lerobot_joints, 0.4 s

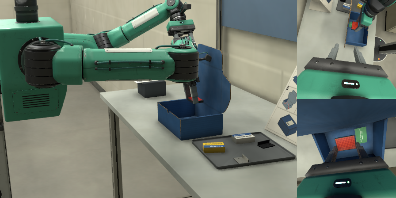R joints 87 13 -90 84 78 -85 72, 646 26 115, 18 1 -98, -1 -100 -2, 61. L joints 75 37 -46 73 99 -97 -53, 706 224 280, 2 -61 -79, -100 -1 -2, 50. Torso joints 637. Base. Camera -36 -1608 602, 28 92 -27, 95 -30 -3
{"right_j1.pos": 87.2, "right_j2.pos": 13.2, "right_j3.pos": -89.9, "right_j4.pos": 84.0, "right_j5.pos": 77.7, "right_j6.pos": -85.0, "right_j7.pos": 71.8, "right_grip.pos": 55, "left_j1.pos": 75.4, "left_j2.pos": 36.6, "left_j3.pos": -46.2, "left_j4.pos": 73.2, "left_j5.pos": 99.2, "left_j6.pos": -97.2, "left_j7.pos": -53.3, "left_grip.pos": 46, "t1.pos": 637.3, "forward.pos": 0.0, "left.pos": 0.0, "turn_left.pos": 0.0}

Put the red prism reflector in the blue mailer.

{"right_j1.pos": 81.7, "right_j2.pos": 12.2, "right_j3.pos": -93.7, "right_j4.pos": 81.7, "right_j5.pos": 72.9, "right_j6.pos": -78.6, "right_j7.pos": 70.6, "right_grip.pos": 46, "left_j1.pos": 75.8, "left_j2.pos": 36.6, "left_j3.pos": -46.2, "left_j4.pos": 73.1, "left_j5.pos": 99.4, "left_j6.pos": -97.5, "left_j7.pos": -53.1, "left_grip.pos": 46, "t1.pos": 633.3, "forward.pos": 0.1, "left.pos": -0.2, "turn_left.pos": 0.0}
